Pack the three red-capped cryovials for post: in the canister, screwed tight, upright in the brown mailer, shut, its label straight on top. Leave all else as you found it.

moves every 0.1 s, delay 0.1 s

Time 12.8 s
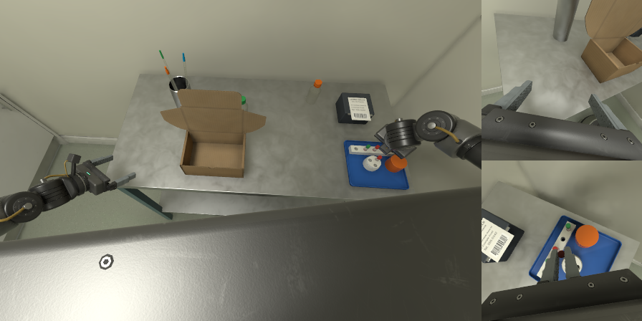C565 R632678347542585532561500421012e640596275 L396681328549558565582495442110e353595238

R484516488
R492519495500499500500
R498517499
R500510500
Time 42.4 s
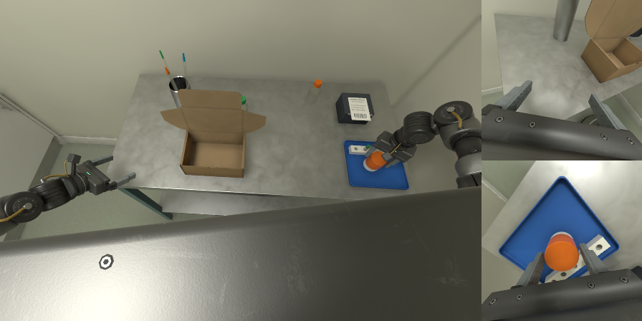C565 R629692340500600500412500548067e628608282 L395681328549558565582495442110e353595238

R500500500500440500500
R500500500500439500500
R500500500500440500500
R500499500500440500500
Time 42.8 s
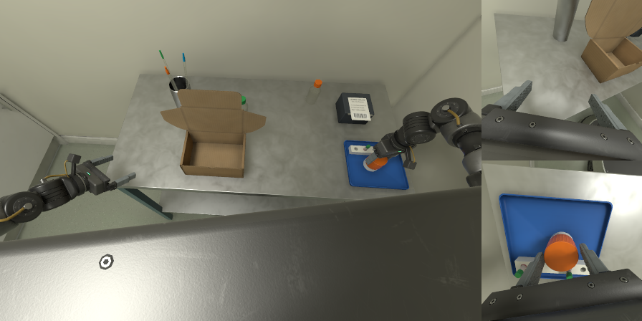C565 R629692341500600500410500457067e632602284 L395681328549558565582495442110e353595238

R500500500501440500500
R500499500501439501500
R500500499500439500500
R500500500500440500500
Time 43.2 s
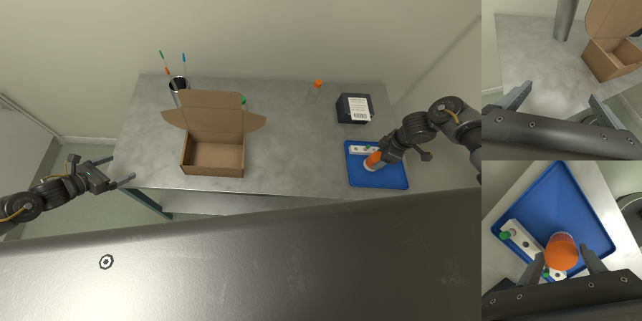C565 R629692341500600500462500407067e634599285 L396681328549558565582495442110e353595238

R500500500500439500500
R500499501500440500500
R500500500500440500500
R500500500500440500500
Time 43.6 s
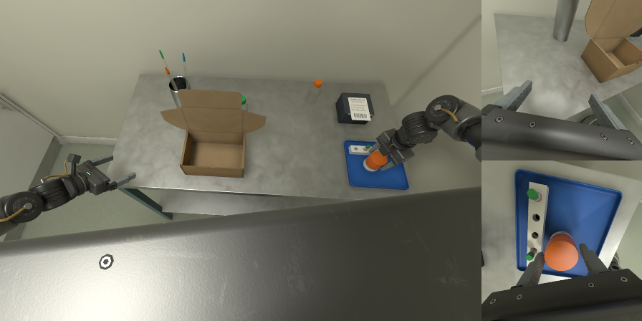C565 R629692341500600500544500410067e635595287 L395681328549558565582495442110e353595238

R501500500501441500500
R500500500500440501500
R500500500500439500500
R500499500500439500500
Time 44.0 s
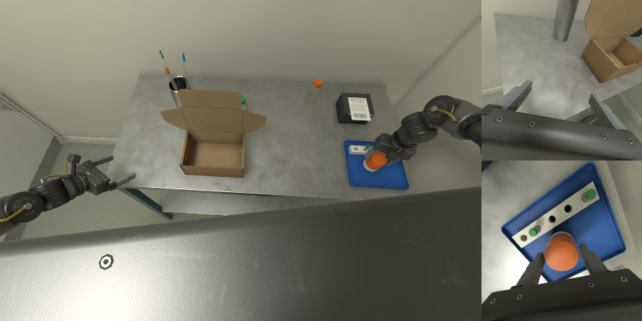C565 R629692341500600500598500482067e637590290 L395681328549558565582495442110e353595238

R500500499500443500500
R500500500500454501500
R499500500500467501481
R500500500500483500500
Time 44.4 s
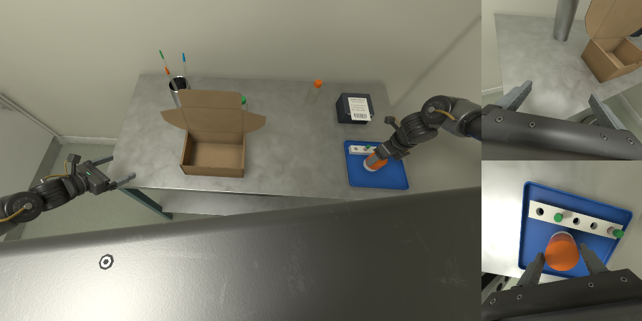C565 R629692341499600500585501552067e637588291 L396681328549558565582495442110e353595238

hold
R500500500
R500501500500507500500
R500503500500520500500
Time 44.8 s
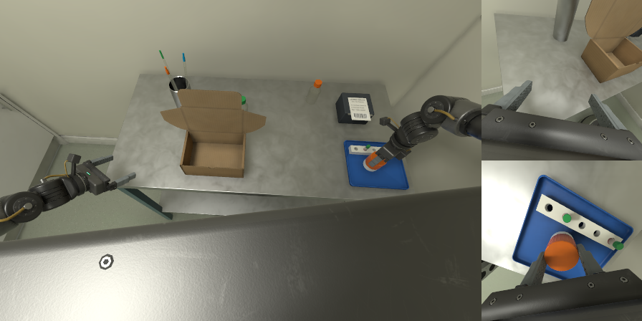C565 R629692341500600499581501559057e637588292 L396681328549558565582495442110e354595238

R500504500500535500500
R500504500500549500500
R500504500500558499500
R500504500500561499500
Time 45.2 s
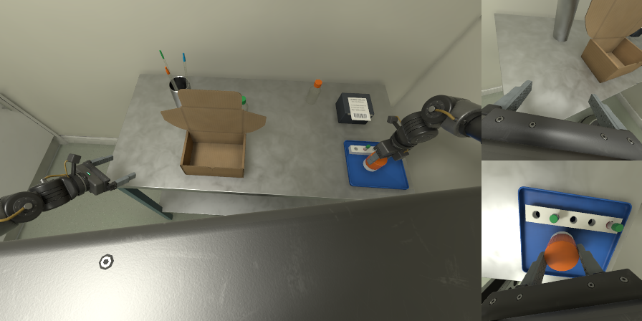C565 R629692341499600499598501520057e637589291 L396681328549558565582495442110e354595239

R500504500500562499500
R500505500500563500500e495514492
R500504500500562500500e495515492
R500504500500563500500
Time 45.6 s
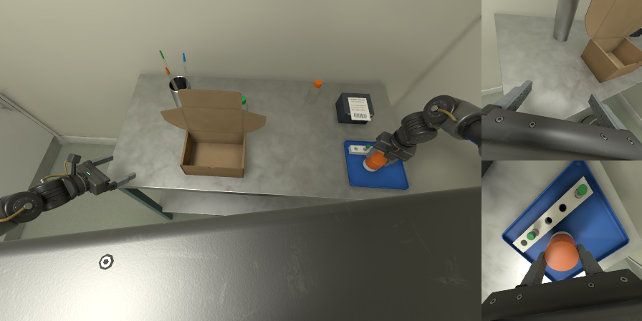C565 R629692341499600500573501432057e636595288 L396681328549558565582495442110e354595239

R500504500499562500500
R500504500499562500500
R500505499499562500500
R500505499499562500500
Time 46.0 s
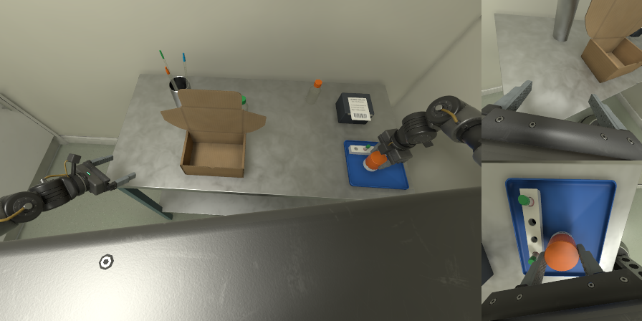C565 R629692341500600500497500400057e634598286 L396681328549558565582495442110e354595239

R500505499499562500500
R500505499499562501500
R500505499499563501500
R500505499499562501500
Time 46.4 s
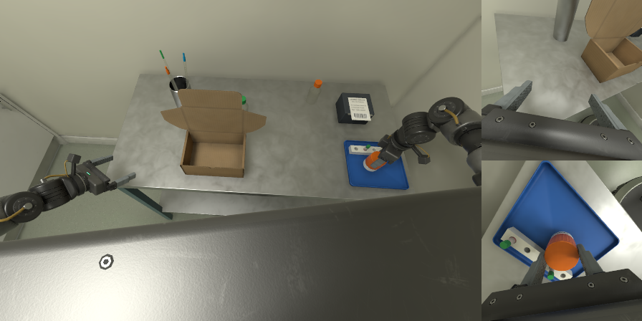C565 R629692341500600501430501429057e632602284 L396681328549558565582495442110e354595239

R500505499499563501500
R499505499500562501500
R499505499500562501500
R499505500500563501500
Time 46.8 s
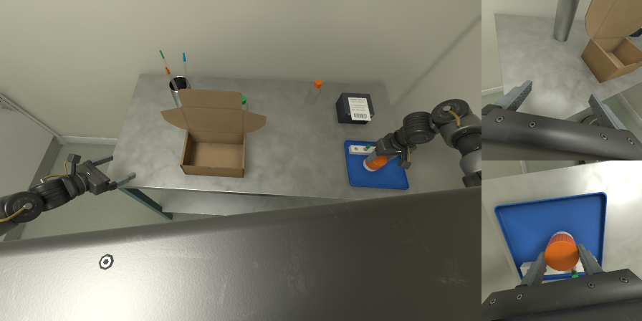C565 R629692341501600500401501516057e629607282 L396681328549558565582495442110e354595239

R500505500500562501500
R500505500500562501500
R500504500500558501500
R500503499500549501500
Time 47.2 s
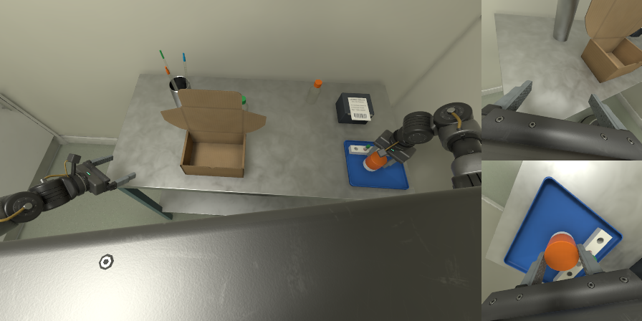C565 R629692341501600500439501579057e626611282 L396681328549558565582495442110e354595239

R500503499501536501500
R500503499501518501500
R499503500500506500500
hold
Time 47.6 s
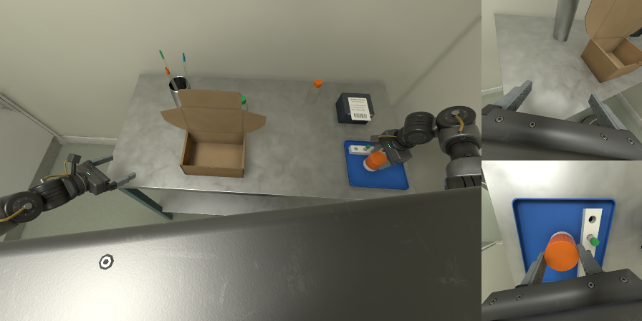C565 R629692341500600500484500599057e623613281 L396681328549558565582495442110e354595238

hold
R500501500500500500500
hold
hold
hold
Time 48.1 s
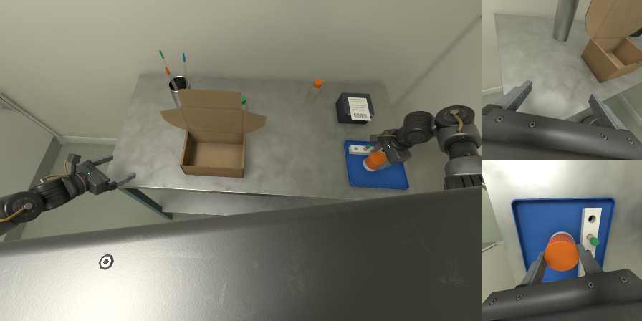C565 R629692341501600499485501599057e622613282 L396681328549558565582495442110e353595238

R500500500
hold
hold
hold
hold
R500500500500500500510
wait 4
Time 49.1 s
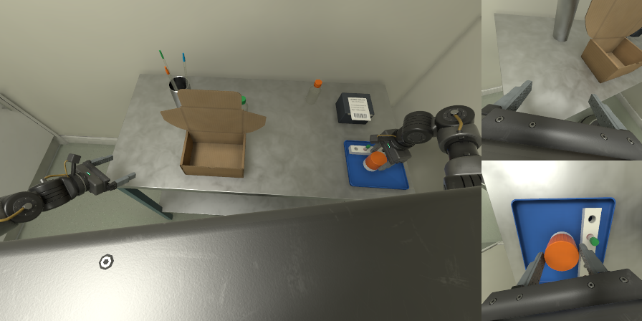C565 R629692341501600499485501599067e622613282 L395681328549558565582495442110e353595238

hold
R500500500501493501500
R500500500501479501500
R500500499500464501500
R499500499500451500500
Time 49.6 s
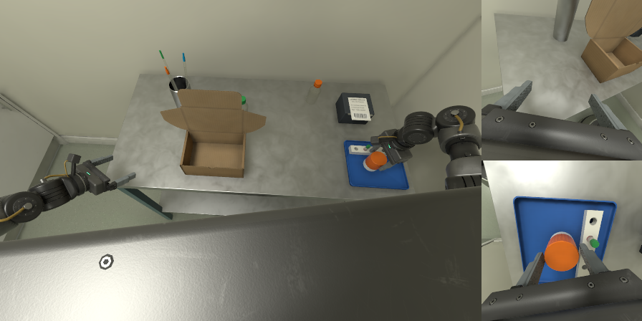C565 R629692341500600500473500596067e623613281 L396681328549558565582495442110e353595238

R500500500500443500500
R500500500500441500500
R501499500500441500500
R500500500500440500500
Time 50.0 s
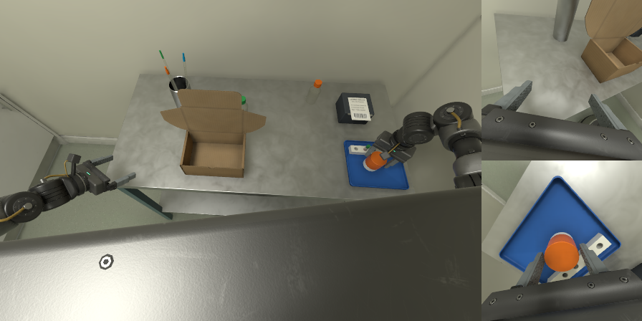C565 R629693341500600500410500544067e628608282 L396681328549558565582495442110e353595238

R500500500500440501500
R500500500500439501500
R500499500501440500500
R500499500501440500500
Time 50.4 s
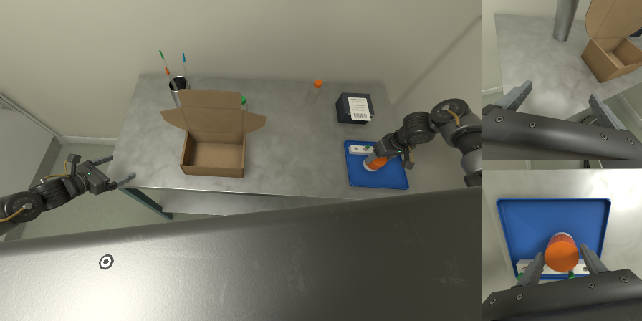C565 R629693341499600500404499474067e630604284 L395681328549558565582495442110e353595238

R500500499500440500500
R500500500500440500500
R500500501500439500500
R500500500500440500500
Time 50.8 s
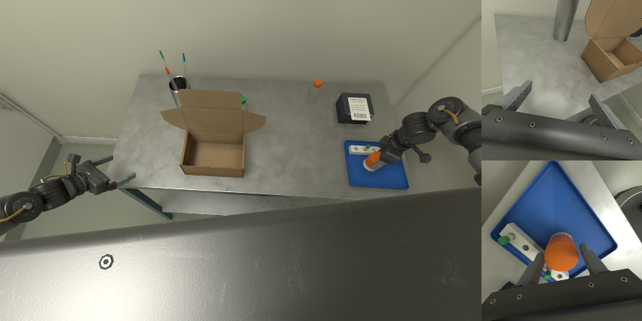C565 R629693341500600500465500406067e634599286 L395681328549558565582495442110e353595238

R500500500500440500500
R500500500500441500500
R501499500501441500500
R500499500500440501500
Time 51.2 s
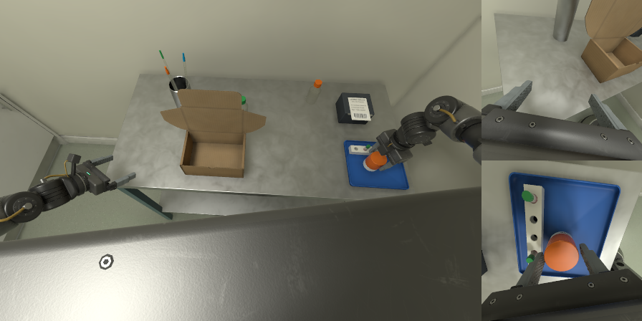C565 R629693341500600500536500407067e635596287 L395681328549558565582495442110e353595238

R500500500500446500500
R500500500500454500500
R500500500500469500480
R500500500500485500500
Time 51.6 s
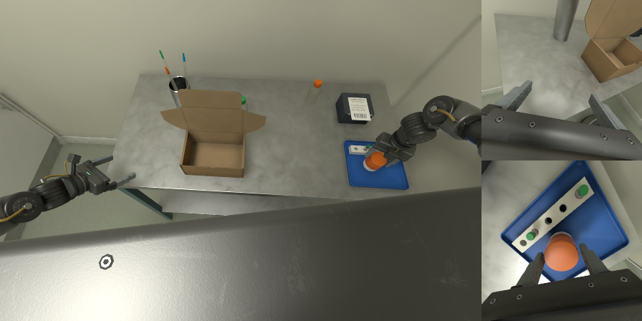C565 R629692341500600500593500462067e636592289 L395681328549558565582495442110e353595238

R500500500
hold
hold
hold
hold
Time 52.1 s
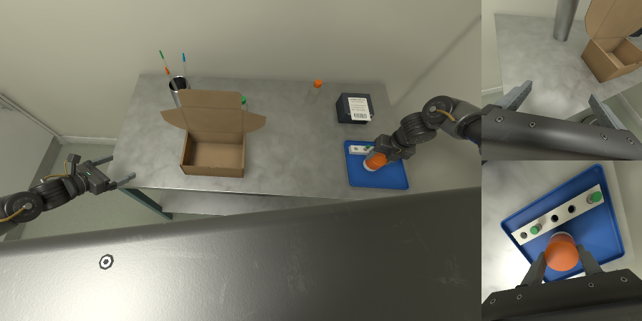C565 R629693341500600500595500469057e636592289 L395681328549558565582495442110e353595238

hold
R500505500
R500510500500502500500
R500511500500513500500
R500511500500526500500
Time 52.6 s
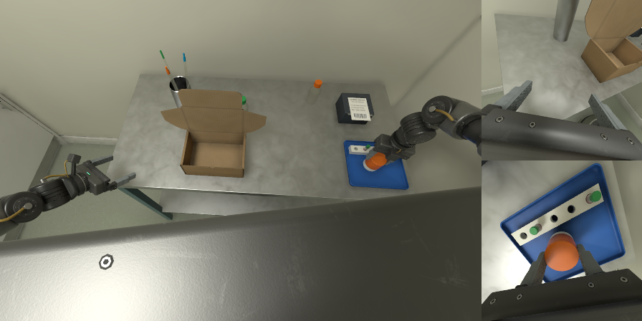C565 R630693342500600500593500463057e637592291 L396681329549557565582495442110e355595239

R500511500500540501500
R500511500500549501500
R500511500500555500500
R500511500500556500500
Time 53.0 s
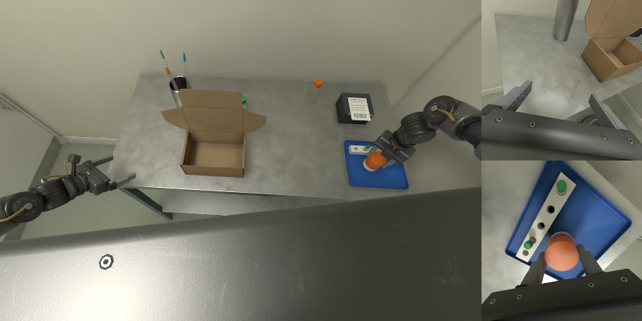C565 R629693342500600500561500421057e636594289 L396681329549557565582495442110e354595239

R500511500500555500500
R500511499500555500500e492517492
R500511499500557500500
R500511499500556500500
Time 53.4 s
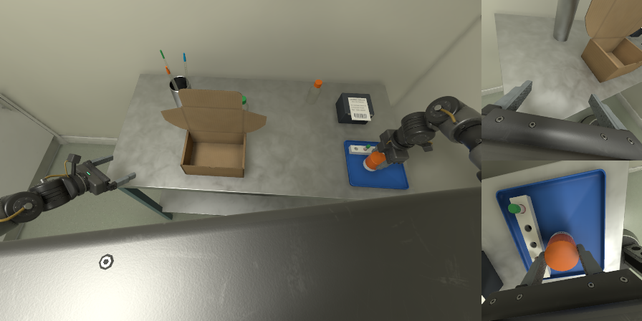C565 R629693341500600500490500401057e634598287 L396681329549557565582495442110e354595239

R500511499500556500500
R500511499500557500500
R500510499500557500500
R500510499499555500500
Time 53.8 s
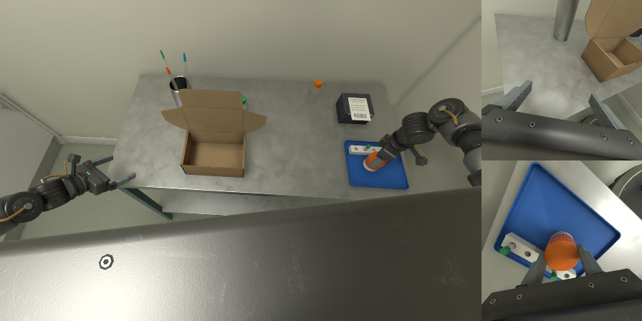C565 R629693342500600500417500444057e631604285 L396681328549557565582495442110e354595239

R500510499499547500500
R500510499500539500500
R500510499500536500500
R500510499500536501500
